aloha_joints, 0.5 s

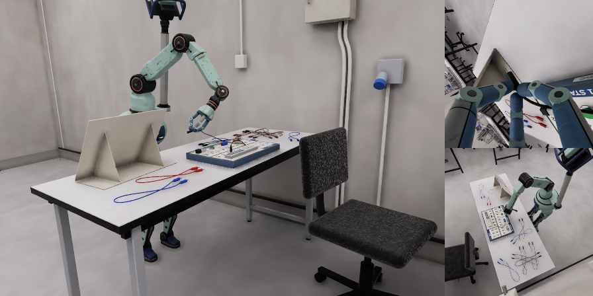R joints -14 42 99 -40 68 23, 416 -34 882, -26 -65 -71, 88 15 -46, 6, tips 0 -17 147, 8 2 143, -8 1 143. Torso joints 277. Base. Camera 1603 -1239 1174, -62 75 -23, 78 63 -3
[-0.250, 0.735, 1.726, -0.695, 1.186, 0.407, 0.04, 0.000, -0.017, 0.147, 0.008, 0.002, 0.143, -0.008, 0.001, 0.143, 0.277, 0.000, 0.000, 0.000]

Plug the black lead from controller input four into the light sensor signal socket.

[-0.292, 0.668, 1.670, -0.746, 1.173, 1.003, 0.00, 0.000, -0.017, 0.147, -0.002, 0.000, 0.138, 0.002, 0.001, 0.138, 0.277, 0.000, 0.000, 0.000]
